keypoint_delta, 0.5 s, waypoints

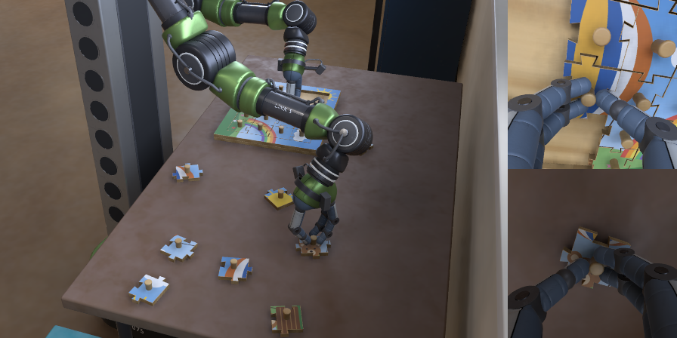R 118 822 925, 0 100 0, 89 0 45, 6, tips 0 -11 146, 12 10 146, -12 14 147. L 103 811 1453, -2 100 -4, -20 -5 -98, 5, tips 0 11 145, 12 -10 147, -12 -11 147. Base. Camera 852, 0 58 82, 100 0 0

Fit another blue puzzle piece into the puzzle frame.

R500461509505500502497499497t500502499i500499500m500498500 L500504499499499496500499505t500502500i500498500m500498500 B500500500
